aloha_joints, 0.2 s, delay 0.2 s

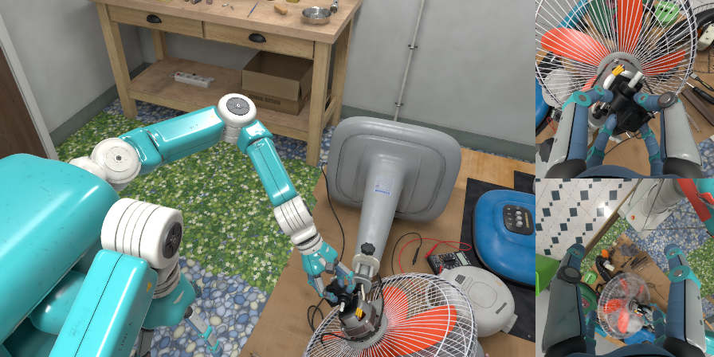R joints 103 24 -50 92 105 -112 5, 351 18 1190, 0 0 -100, 0 100 0, 126, tips 0 -73 123, 72 0 123, 0 72 123, -72 0 123. L joints 53 79 -68 110 -126 42 -32, 526 377 902, 59 -14 -79, -6 -99 13, 33, tips 0 25 122, 30 0 121, 0 -22 123, -31 0 122. Torso joints 460. Camera 600 -229 1776, -28 69 -67, 92 38 0
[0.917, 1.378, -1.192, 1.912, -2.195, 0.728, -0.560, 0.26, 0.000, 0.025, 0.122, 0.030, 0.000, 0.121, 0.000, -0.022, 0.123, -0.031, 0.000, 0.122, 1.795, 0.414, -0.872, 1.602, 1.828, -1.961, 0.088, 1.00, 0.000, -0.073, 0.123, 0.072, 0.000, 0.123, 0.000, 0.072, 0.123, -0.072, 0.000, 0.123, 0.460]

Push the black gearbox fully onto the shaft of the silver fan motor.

[0.916, 1.377, -1.193, 1.917, -2.194, 0.739, -0.558, 0.15, 0.000, -0.008, 0.099, -0.014, 0.000, 0.092, 0.000, 0.022, 0.085, 0.014, 0.000, 0.091, 1.796, 0.413, -0.871, 1.598, 1.828, -1.962, 0.086, 1.00, 0.000, -0.073, 0.123, 0.072, 0.000, 0.123, 0.000, 0.072, 0.123, -0.072, 0.000, 0.123, 0.460]
